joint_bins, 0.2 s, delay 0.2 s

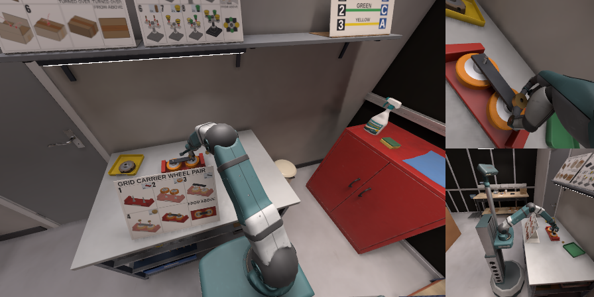R joints -13 50 83 13 0, 710 162 78, -5 -1 -100, 97 22 -5, 15, tips 17 26 106, 18 66 107, 7 45 62. Torso joints 686. Base. Camera 19 150 792, 69 -20 -69, -28 -96 0

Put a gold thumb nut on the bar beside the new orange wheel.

128 128 128 128 128 59 128 125 129 128 132 128 128 128 128 128 128 128 128
